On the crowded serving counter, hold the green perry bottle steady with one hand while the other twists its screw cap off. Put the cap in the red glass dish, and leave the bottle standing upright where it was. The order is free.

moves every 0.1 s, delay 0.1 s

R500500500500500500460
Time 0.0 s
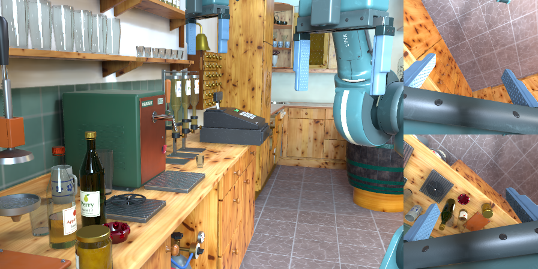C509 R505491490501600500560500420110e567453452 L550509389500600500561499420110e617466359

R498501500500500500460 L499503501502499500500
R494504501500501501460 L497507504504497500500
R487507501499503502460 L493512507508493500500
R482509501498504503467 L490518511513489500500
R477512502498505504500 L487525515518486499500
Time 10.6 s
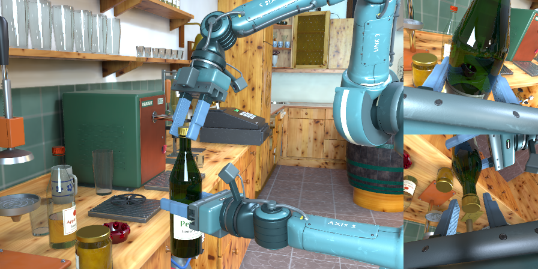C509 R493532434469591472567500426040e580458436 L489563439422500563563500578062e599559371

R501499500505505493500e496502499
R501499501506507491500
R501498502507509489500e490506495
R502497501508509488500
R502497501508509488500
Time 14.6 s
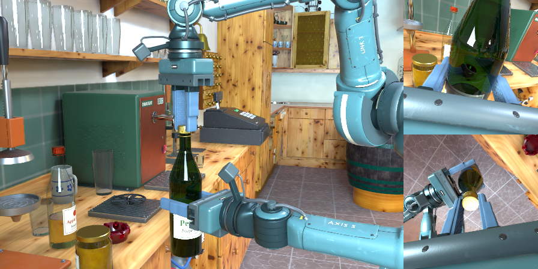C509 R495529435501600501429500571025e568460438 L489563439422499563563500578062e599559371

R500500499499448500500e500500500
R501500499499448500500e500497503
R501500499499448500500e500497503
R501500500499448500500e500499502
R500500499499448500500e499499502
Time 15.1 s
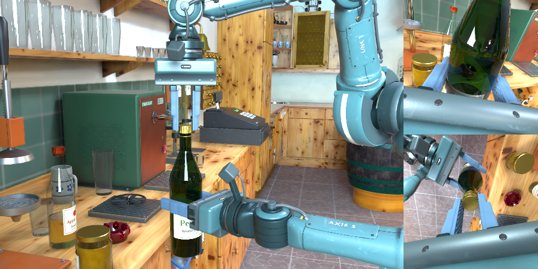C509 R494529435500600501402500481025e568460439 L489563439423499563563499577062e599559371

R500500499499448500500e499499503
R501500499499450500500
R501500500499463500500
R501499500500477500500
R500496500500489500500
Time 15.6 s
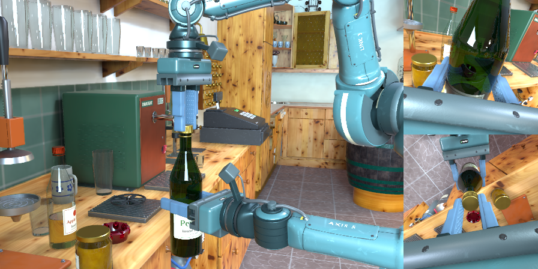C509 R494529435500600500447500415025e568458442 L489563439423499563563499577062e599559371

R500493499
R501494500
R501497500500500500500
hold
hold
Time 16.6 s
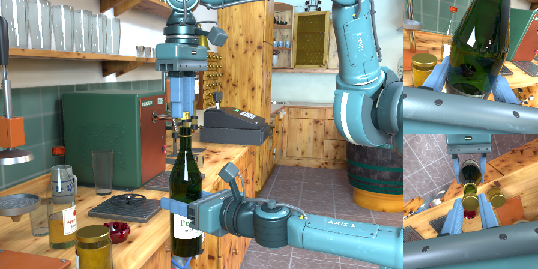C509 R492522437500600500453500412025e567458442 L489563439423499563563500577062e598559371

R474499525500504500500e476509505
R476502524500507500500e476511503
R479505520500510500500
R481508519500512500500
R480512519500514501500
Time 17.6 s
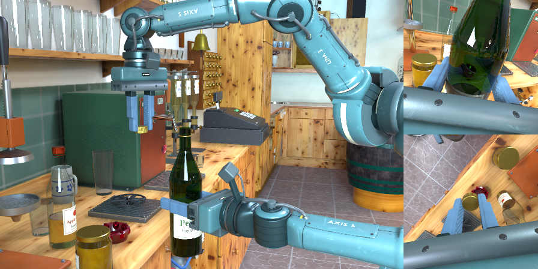C509 R469534459501600499422500438025e544470449 L489563440423500563563500577062e599559371

R479538520500516500500e476530502
R480542520500515500500
R481544519500515500500
R482543517500515501500
R484543515500515501500
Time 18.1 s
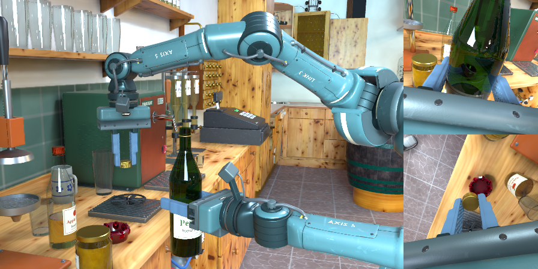C509 R458557470501600499407501463025e530485453 L489563439423500563563500577062e599559371

R486544514500515501500
R488544512500515500500
R490542510500513500500
R492539508500511501500e491532505
R495530505500508501500e494527502
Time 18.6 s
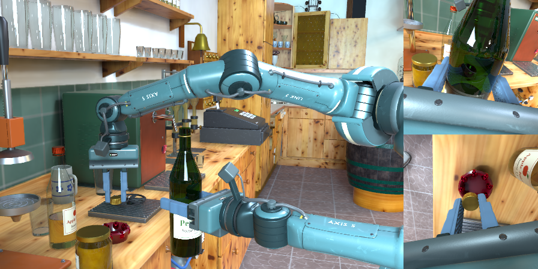C509 R451580477500600500401500489025e521503459 L489563439422500563563500578062e599559371

R498520503500505500500
R499509501
R500502500
hold
hold
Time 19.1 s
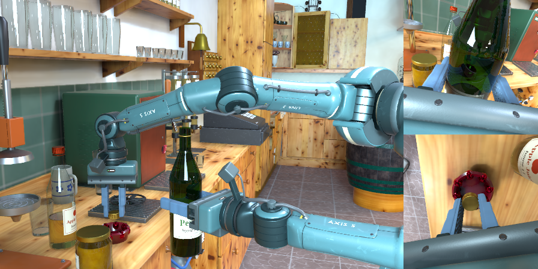C509 R449588478500600500400500495025e519512460 L489563440423499563563500577062e598559371

hold
hold
hold
hold
R499506499
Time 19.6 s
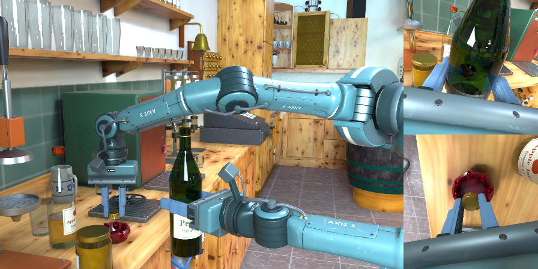C509 R450588478500600500400500495025e520512460 L489563439423499563563500577062e598559371

R498514499
R498521500500501500500
R498524500e498521503
R499520500e499519500
R500514500
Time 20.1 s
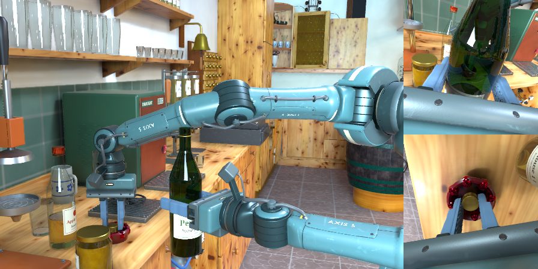C509 R449597477500600500400500496025e519519462 L489563439422500563563500578062e599559371

R500507500
hold
R501501500
R501501500500500500500
hold
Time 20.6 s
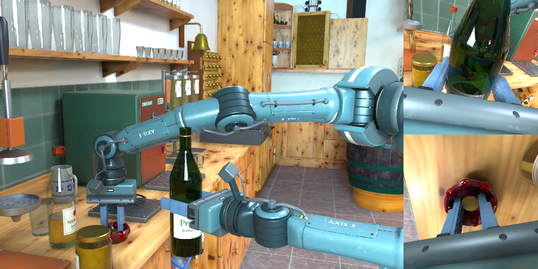C509 R448599477500600500400500496025e518522462 L489563439423499563563500577062e599559371

hold
R501501500500500500510
R501501500500500500506
hold
hold
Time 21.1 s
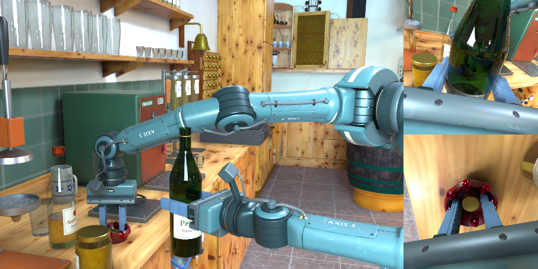C509 R449600477500600500400500496032e519522461 L489563439423499563563500577062e599559371

R500499500
R500492500
R500483500
R500470499
R501461499
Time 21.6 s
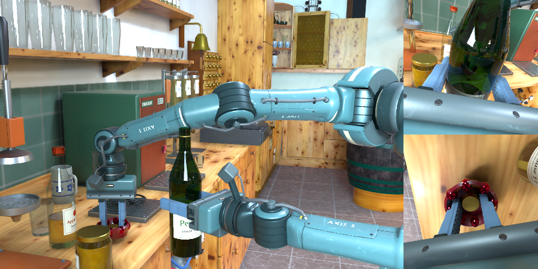C509 R449595477500600500400500496031e519519461 L489563439423500563563500577062e599559371

R502457499
R503459498
R503474498e503479500
R501490499e501485507
Re500490510
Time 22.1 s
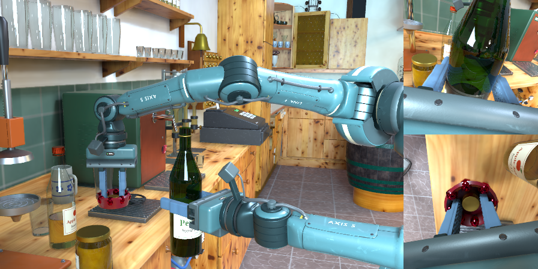C509 R450578477500600500400500496031e521506458 L489563439423499563563500577062e599559371

R500499500500500500515e500491510
R503488498
R506472496499502500500
R509462493498504500500
R511461491496506500500
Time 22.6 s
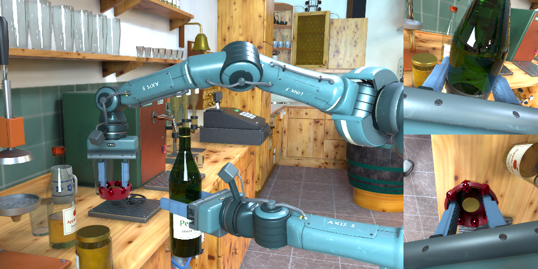C509 R451570476500600499400500498039e522499461 L489563439423500563563500577062e599559371

R514462489495508500500
R515463487494509500500
R518463485494509500500
R520464484494510501500
R522462482494511501500
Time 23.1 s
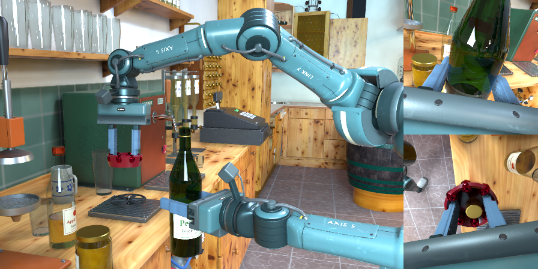C509 R459551469498599489401500514039e530483457 L489563439423499563563500577062e599559371

R524460480494510501500
R524462480494510501500
R523467481494510502500
R521473482494510502500
R521477483494510502500
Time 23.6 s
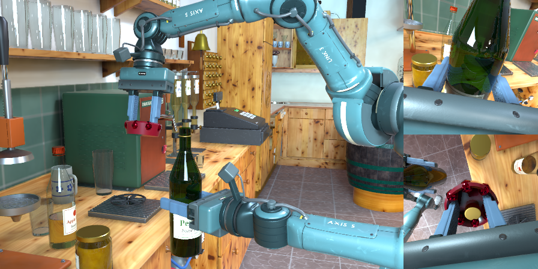C509 R471532458492597478406499533039e546467450 L489563439423499563563500577062e599559371

R522479482494510502500
R523481481494510502500
R524485480494510503500
R525488480495510503500
R527491479495509503500
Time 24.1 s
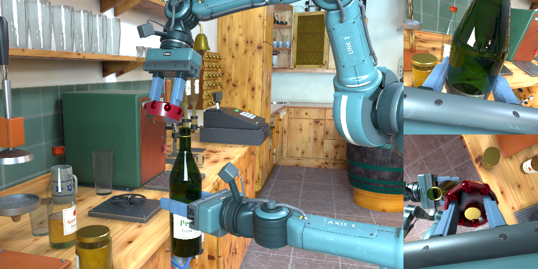C509 R484522448482594470414500551039e563460443 L489563439423499563563500577062e599559371

R527493478495508503500
R524496481497506502500e532497488
R519498486498504501500e525496495
R512499492e515497500
R505499497e506498501
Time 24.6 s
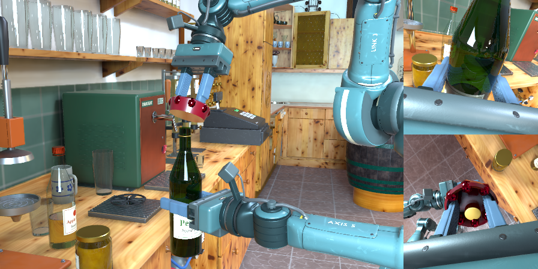C509 R495520439475591467420500560039e581457436 L489563439423499563563500577062e599559371

R501499499500500500500
hold
R501499500
hold
hold
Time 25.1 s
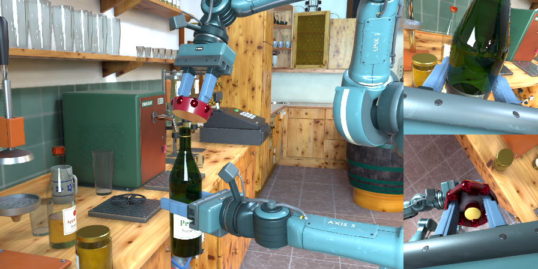C509 R496520438474591466421500561039e582457437 L489563439423500563563500577062e599559371

hold
hold
hold
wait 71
R496496504500499500500
R491494508501498499500
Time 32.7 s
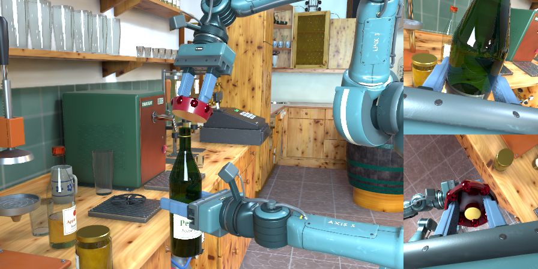C509 R496520438475591466420500561039e582457437 L489563439423499563563500577062e599559371

R484493514502496498500
R478493517503494498500
R476495520504492498500
R477499519505491498500
R480503518505491497500
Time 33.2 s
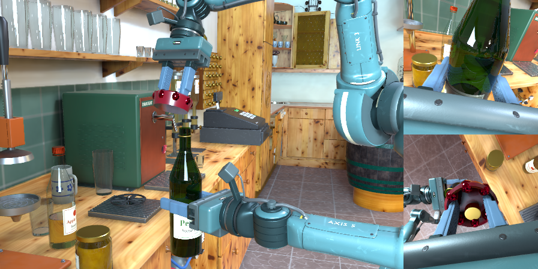C509 R486517446482593469414500552039e570457443 L489563439422500563563500578062e599559371

R482506516505491497500
R483510515505491498500
R483514515505491499500
R482519516505491498500
R481524517505491498500
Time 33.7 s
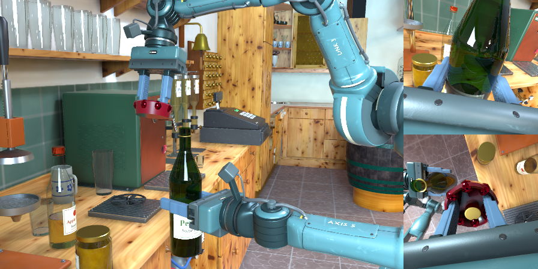C509 R475523455491597476407500536039e554461449 L489563439422500563563500578062e599559371

R480529517505491499500
R480533517505491499500
R478536518506491499500
R477538520506491499500
R479536519505491500500
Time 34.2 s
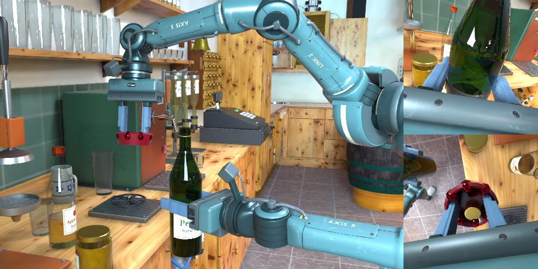C509 R463541465498599486402500519039e539473454 L489563439423500563563500577062e599559371

R482532516505491500500
R485529513506491500500e482529503
R486529512506491500500e484529502
R488529511505492500500
R489530510504493500500
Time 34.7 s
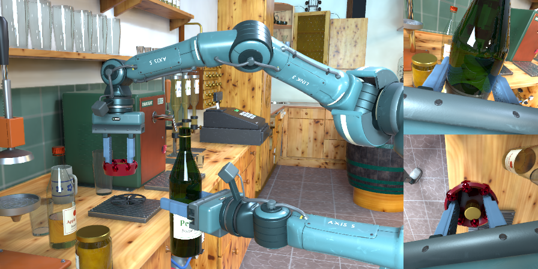C509 R454559473500600496400500502039e527489458 L489563439423500563563500577062e598559371

R491531508503495500500
R492531507502497501500e491526501
R494532505e493526499
R496533504
R497533503
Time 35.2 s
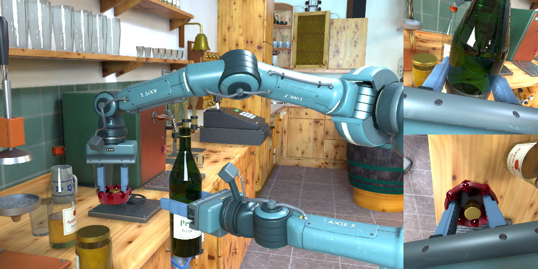C509 R449577477500600500400500495039e521503460 L489563439422500563563500578062e599559371

R498533501e495525502
R499531500500500500500e497525501
R501528501e498521501
R501521501e499516501
R500514500e499514500
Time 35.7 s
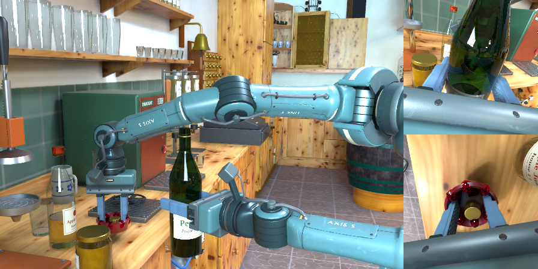C509 R449593477500600500400500496039e519516461 L489563439423500563563500577062e599559371

R500511499
R501509499
R501504500
hold
hold
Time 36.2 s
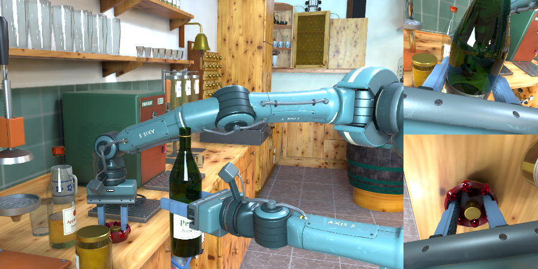C509 R449600477500600500400500495039e519521461 L489563439423500563563500577062e598559370

hold
hold
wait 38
R500500500
R500501500500500500490
R500501500500500500490
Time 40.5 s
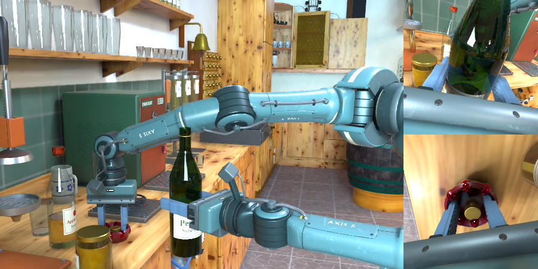C509 R449600477500600500400500495040e519522461 L489563439423499563563500577062e598559370

R500501500500500500490
hold
R501501500499500500500
R501501500499500500496
hold
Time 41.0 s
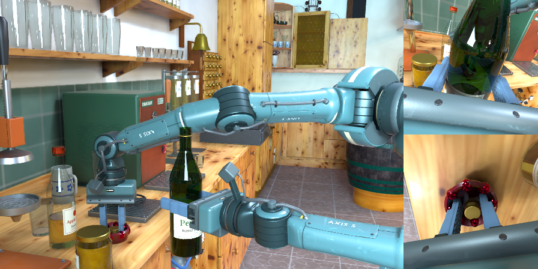C509 R449599477500600500400500495029e519522461 L489563439423499563563500577062e598559371

hold
hold
hold
hold
R500496500
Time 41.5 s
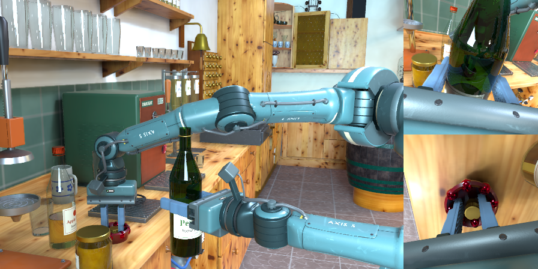C509 R449600477500600500400500495025e519522461 L489563439423499563563500577062e598559370

R500491501
R500487500
R500485500
R500486500
R501489501
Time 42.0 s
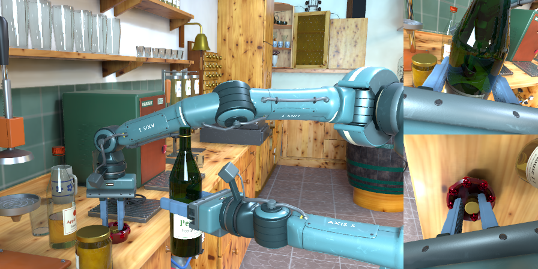C509 R448595477500600500400500495025e519518461 L489563439423499563563500577062e598559370

R501493500
hold
hold
hold
R500492500
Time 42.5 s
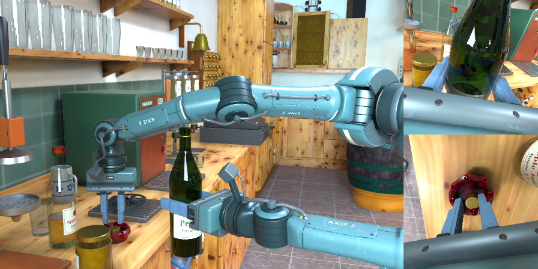C509 R449592477500600500400500495025e519516460 L489563439423500563563500577062e598559371

R500484500
R501474499
R502466498
R504462496
R506461496
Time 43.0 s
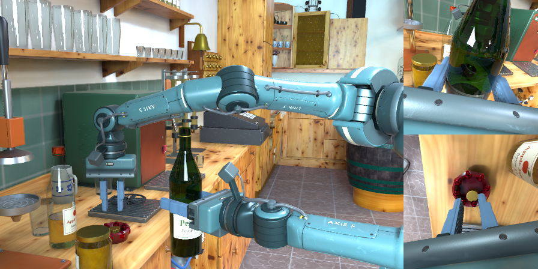C509 R449582477500600499400500495025e520510459 L489563439423499563563500577062e598559371

R508462494500501500500
R509465494499502500500
R507479495e506482497
R503493499e501487506
R500500500e500489511
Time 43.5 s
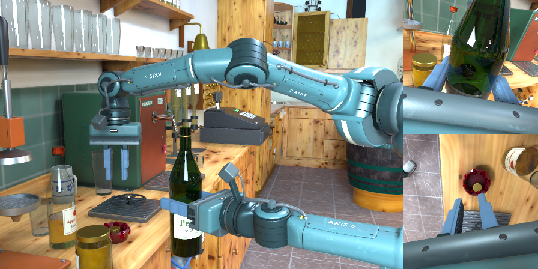C509 R453564474500600499400500497025e525497455 L489563439423499563563500577062e598559371

R500499500500500500521e500489512
R503490497499502500500
R509478492497505500500
R514469488495508500500
R517466487494510500500
